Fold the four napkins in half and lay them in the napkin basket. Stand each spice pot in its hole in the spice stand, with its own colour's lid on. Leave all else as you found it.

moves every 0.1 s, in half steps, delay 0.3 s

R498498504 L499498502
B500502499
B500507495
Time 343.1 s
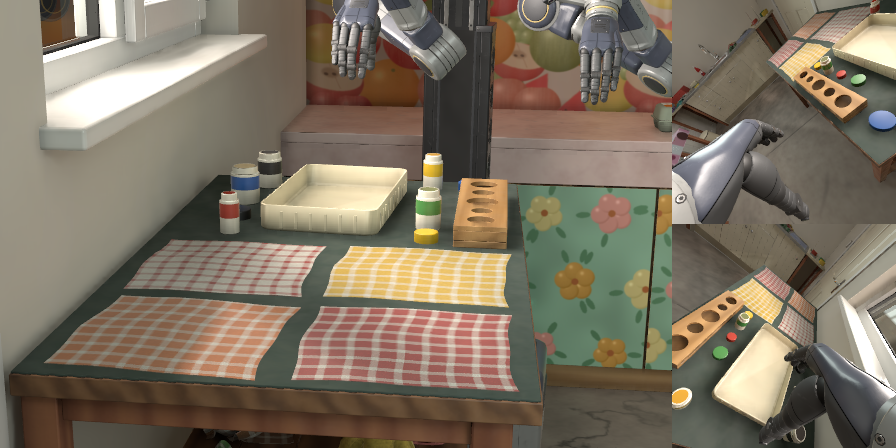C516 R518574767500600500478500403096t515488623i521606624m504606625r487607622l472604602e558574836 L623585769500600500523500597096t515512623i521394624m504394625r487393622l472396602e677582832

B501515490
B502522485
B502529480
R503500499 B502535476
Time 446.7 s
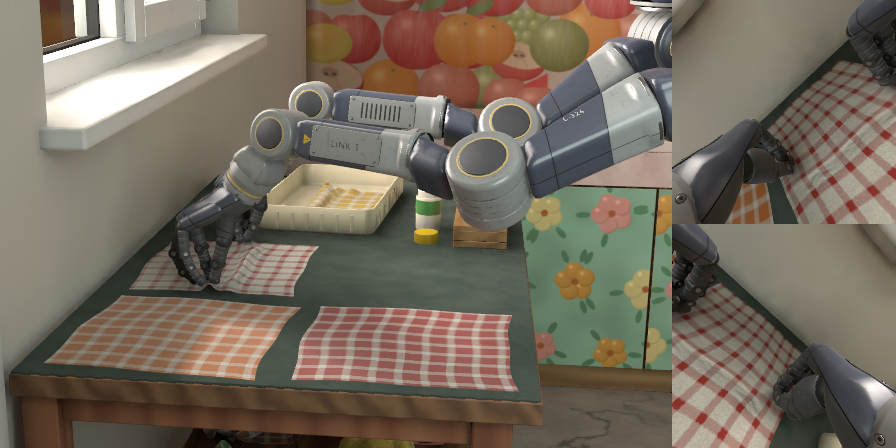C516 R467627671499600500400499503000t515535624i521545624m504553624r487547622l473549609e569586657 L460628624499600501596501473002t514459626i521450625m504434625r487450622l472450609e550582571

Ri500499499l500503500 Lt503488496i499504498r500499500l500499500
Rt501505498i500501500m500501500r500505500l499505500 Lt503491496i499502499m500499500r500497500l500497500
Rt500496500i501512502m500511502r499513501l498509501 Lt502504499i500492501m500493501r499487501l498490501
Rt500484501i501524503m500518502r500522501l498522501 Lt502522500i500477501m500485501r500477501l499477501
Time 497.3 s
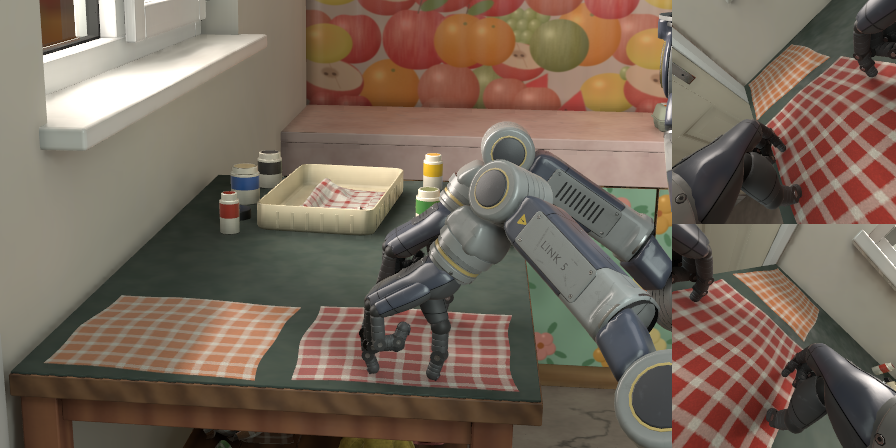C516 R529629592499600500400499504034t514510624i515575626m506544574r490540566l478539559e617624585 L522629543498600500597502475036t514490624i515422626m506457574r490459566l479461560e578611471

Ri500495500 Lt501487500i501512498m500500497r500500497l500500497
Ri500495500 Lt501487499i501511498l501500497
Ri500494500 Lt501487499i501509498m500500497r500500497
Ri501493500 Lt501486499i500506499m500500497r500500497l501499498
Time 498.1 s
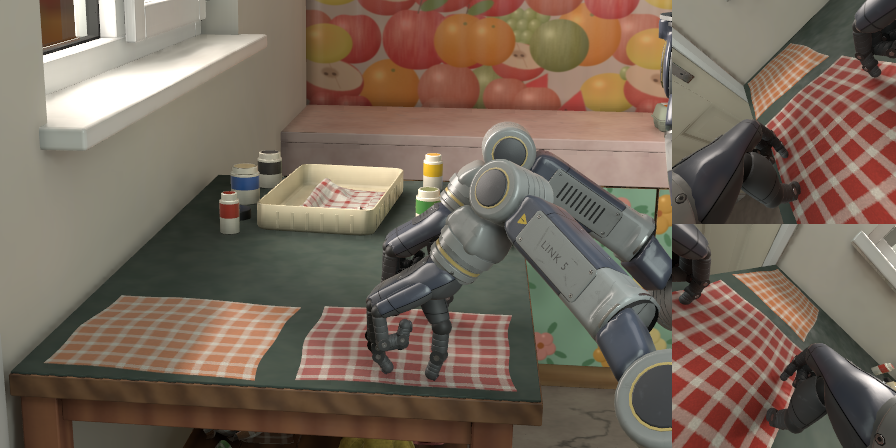C516 R529629592498600500400498504031t514510624i514568626m506544574r490540566l478539559e618624585 L523630543499600500597501475025t514486624i516436623m506457570r490459562l479460556e578611471

Ri501493498m500500497r500500497 Li500504499m500500497r500499497l500499498
Rt500502500i498507502m500499500r500500499 Lt501489498i500504499m500499498l500499498
R499500502500500500500i499504503m500500503r499500503l500500503 L499500502500500500500t501491499i500503500m500499498
Lt501492499r499499499l500499499
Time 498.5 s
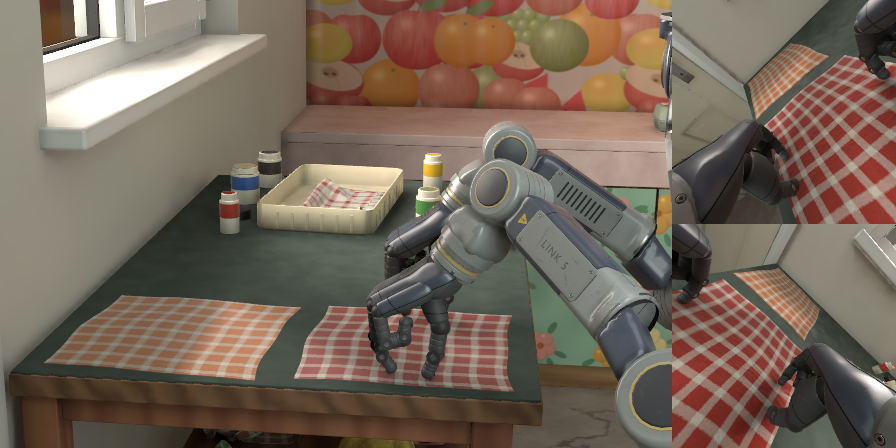C516 R530629592499600500400499504021t515514624i517556623m506544572r491540564l479539557e617624585 L523630543499600500597501475016t514480624i516440623m506457566r491460559l479460554e578611471

Ri500498501 Lt501495500i500503500m500499499r499499499l500499499
Ri500496500 Lt501495499i501504499
Ri500496500 Lt501495499i501504499r500499499
R502502501i501494500 Lt500496499i500504499r500499499
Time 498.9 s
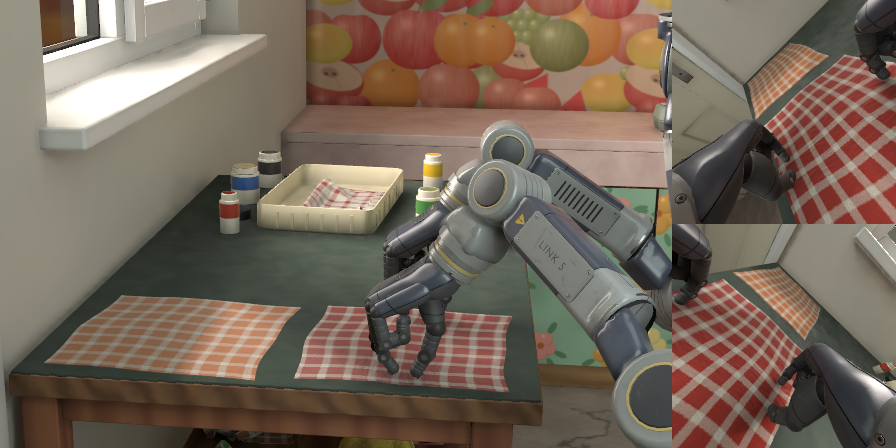C516 R529629592500600500400500504020t515515624i516558625m506543573r490540565l479539559e617624584 L522630543500600500597500475006t515470623i516444623m506456563r490459557l479459552e578611471

Ri501494499 Lt499503502i498494503m500501512r500502510l501503509
Ri501493499 Lt499502502i499495503
Ri501492498 Lt499501502i499497503
Ri501495499 Lt500498501i500501501l500500502
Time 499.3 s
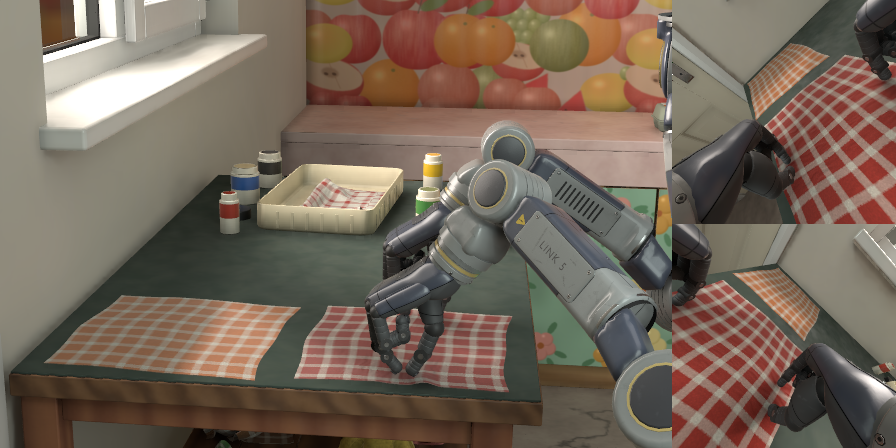C516 R529629592499600500400499504019t515515624i516556626m506544574r490540566l479539560e617624585 L522630543499600500597501475000t516465622i517448622m506455563r490457556l478458551e578611471

Rt500504500i500499499 Lt500496501i500502501
Rt501509500i501496499m500500499r500500499l500500499 Lt500495500i500504500
Rt501514499i502491497m500500497r500500497l500500497 Lt500495500
Rt500507500i500501500m500500501r501500500l501500500 Lt500494500i501505499
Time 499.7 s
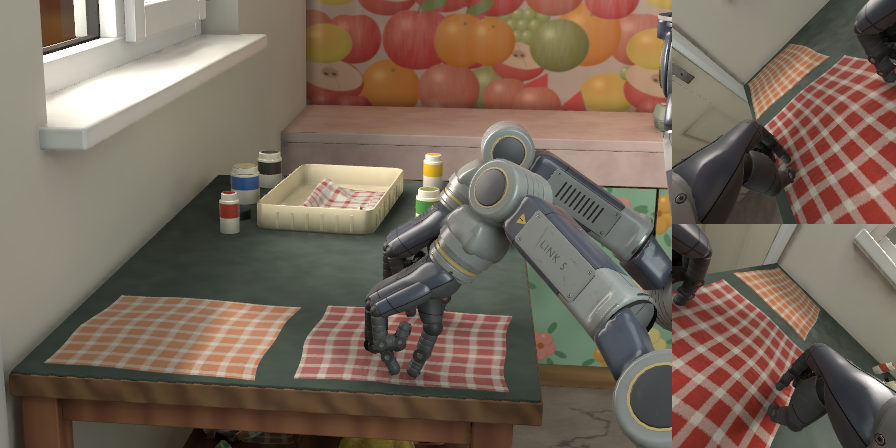C516 R530629592500600500400500504015t515516624i517549625m506544574r490540566l479539560e617624585 L523629543499600500597501475001t515466624i516445625m506456574r490460566l479461560e578611471

Rt500505500i500499500m500500501r500500501l500500501 Lt500495500i501506499
Rt500501501i499505502m500500502 Lt500495500
Rt500506499i500498499 Lt500493500i501505499
Rt501510498i501493497m500500497r500501498l500500498
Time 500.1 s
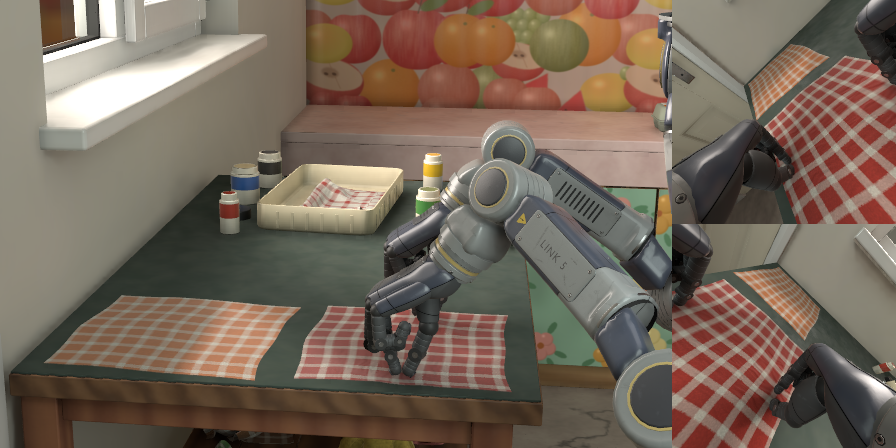C516 R530629592500600500400500504005t515523624i519542622m506544572r490540564l479539558e617624584 L522629543499600500597501475000t515461624i516447626m506456574r490460566l479461560e578611471

R501498503t500509500i499501501m500500501r500501500l501500500 L502500501i500502500
R502490501m500500501 L500494500t500491497i501509497m500500499r500500499l500500499
R500484500t499505501r500500501 L500486500t501487495i502514495m500500497r500500497l501500497
R502484501t500506500 L503482499t501485494i502515494
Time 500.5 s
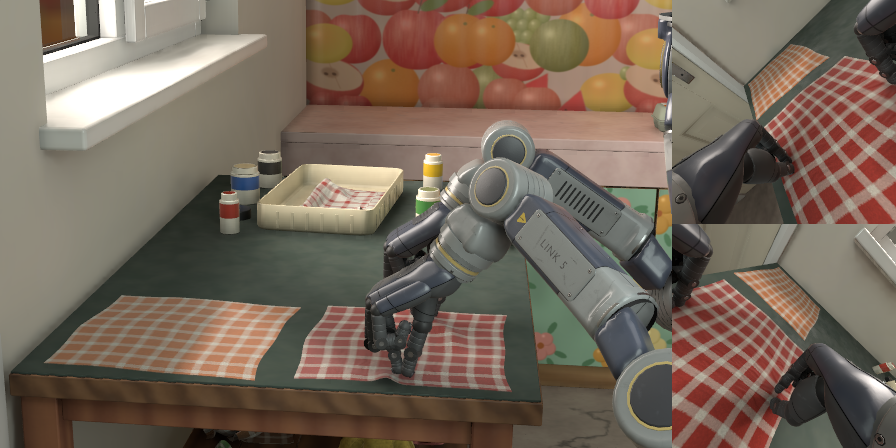C516 R530629592500600500400500504002t515526624i518543623m506544574r490540566l478539559e617624584 L523629543499600500597501475000t515459626i517448626m506456575r490460566l479461560e578611471

R502484501t500507500i500501501 L504484502t502485495m500500497r500500497
R503484499t500507500 L502484501i503514494m500500497r500500497l501500497
R502488501t500507499i499504501 L502488501t501491497i501507498m500500497
Rt500507500 Lm500500497r500500497
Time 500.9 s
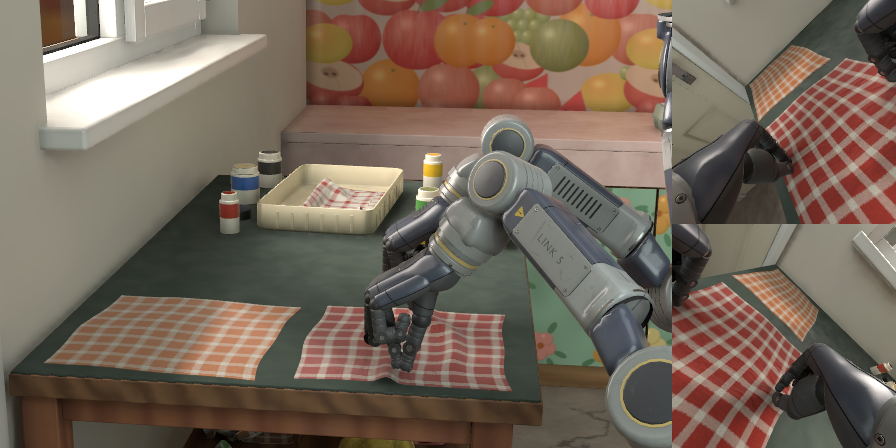C516 R529627592500600500400500504000t515533625i517547624m506544574r490540566l479539559e616623583 L522627543499600500597501475000t514459626i517449625m506456572r490460564l479461557e576610471

Rt501505499i500499500 L502498501t501492497m500500497r500499498l500499499
Rt501506498i501495499m500500498r500500498l500500499 Lt501495498i500504498m500500499r500499500
Ri501493498m500500497r500500497l500500498 Lt501497499i500501500m500500502r500499502l500499502
Rt501505498i501494498m500500497l500500497 Lt501497499m500500504r500500504l500500503
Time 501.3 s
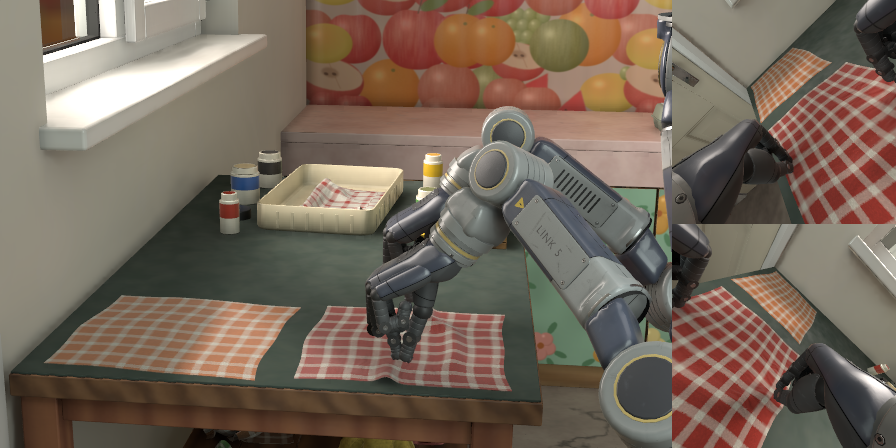C516 R529625592500600500400500504000t515539625i517552625m506544574r490540566l479539559e614622581 L523625543499600500597501475000t514458625i517448626m506456569r490460561l479461555e575610471

Rm500500497r500500498 Lt501498499i500499500m500500505r500500502l500500502
Rt501502499i500502500 Lt501502500i500495501r500500502l500500502
Rt500485501i498520503m500500501r500500501l500500501 Lt500518501i498480503r500500502l500500502
Rt500469500i498538502m500500503r500500502l500500502 Lt500532500i498466502m500500502l500501502
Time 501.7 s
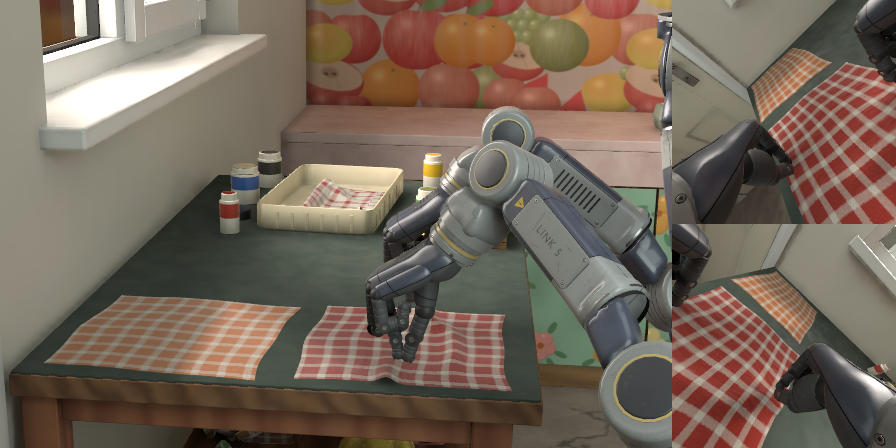C516 R529625592500600500400500504000t515539625i517550625m506544572r490540563l479539557e614622581 L523625543499600500597501475000t514460625i517449626m506456569r490459562l479460556e575610471

Rt500466499i498540500m500500504 Lt500533499i498464500r500500502l500500502
Rt500477499r500500502l500500502 Li500473497l500500501
Ll500500501
Ri500504498 Li500494497
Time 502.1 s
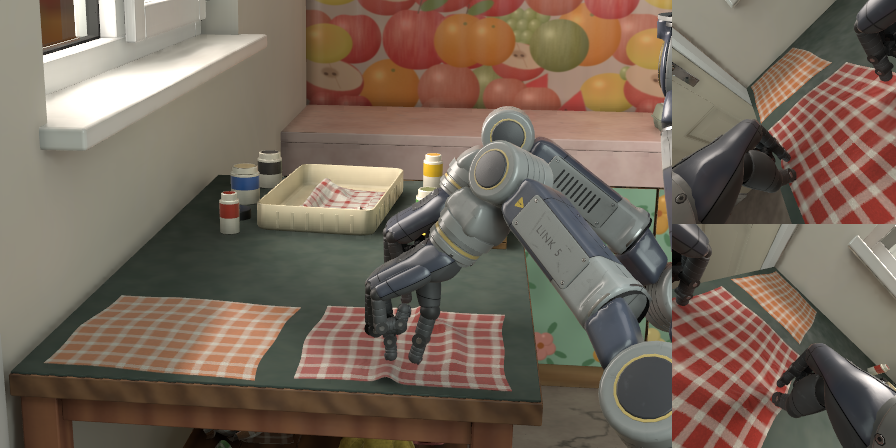C516 R529625592500600500400500504011t515527626i516563628m506544572r490540564l478539557e614622581 L523625543499600500597501475014t514475626i515435628m506456573r490459565l479460558e575610471

hold
hold
hold
hold
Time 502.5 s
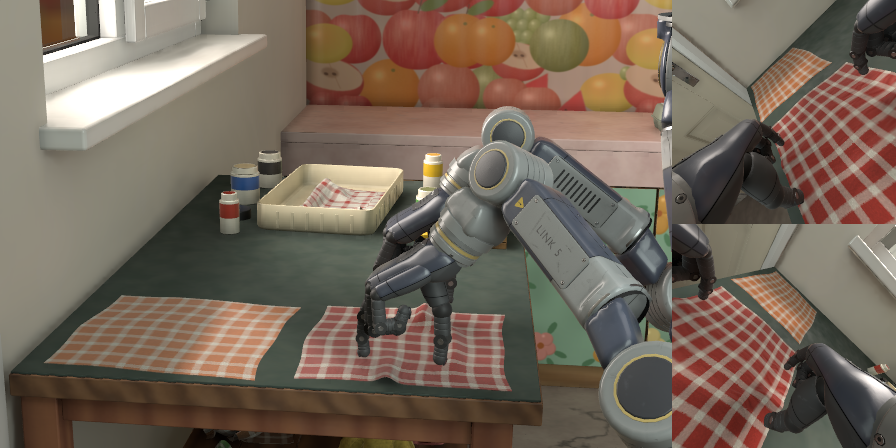C516 R529625592500600500400500504048t515504625i515590626m506544574r490540566l478539559e614622581 L523625543499600500597501475049t515497625i515409626m506456574r490459566l478461560e575610471

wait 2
R504500500497502501500 L502498501503498499500
R504500500495504502500
R505498503495504502500 L502500501504496500500
R505498503496506500500 L502500501507496499500
R504500502496506500500 L503500499505496498500
R504500502495504502500 L501498498504496500500
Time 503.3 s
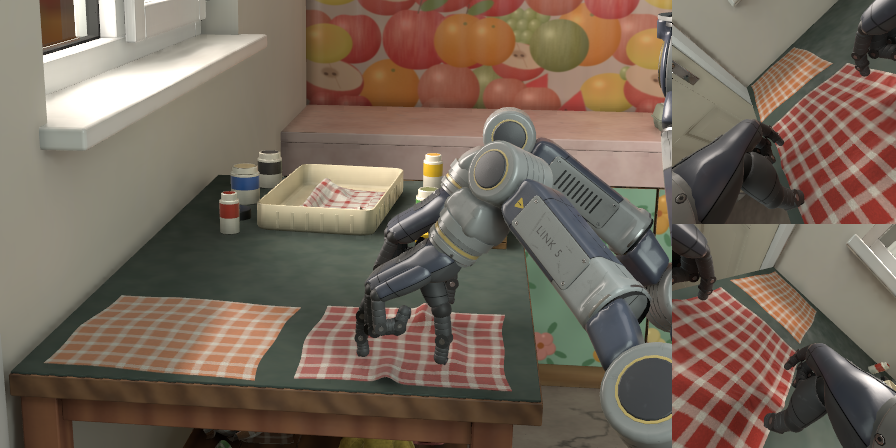C516 R530625592499600498400499505048t515504625i515590625m506544574r490540566l478539559e615622582 L523625543500600501597500476049t515497625i515409626m506456574r490459566l478461560e575610471

R504500502495504502500 L500498500504496500500
R504500502495506502500 L502500501505496498500
R504500502495506502500 L502500501507496499500
R504500502493506501500 L503500499507496499500
